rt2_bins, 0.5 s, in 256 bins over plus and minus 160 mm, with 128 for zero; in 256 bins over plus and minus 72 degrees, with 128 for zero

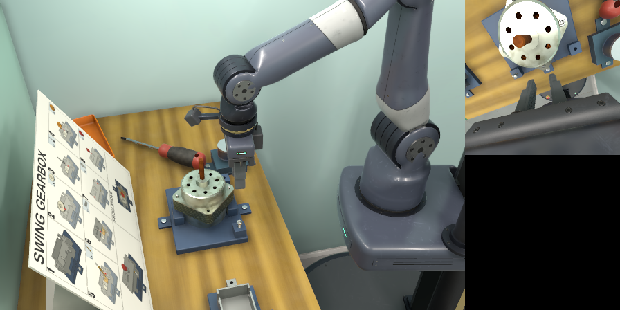R 417 120 108, -1 0 -100, 11 -99 0, 26. Base. Camera 417 885 791, 1 -77 -63, -100 0 -1

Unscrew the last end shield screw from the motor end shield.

0 135 109 131 128 128 164 194 128 128 128
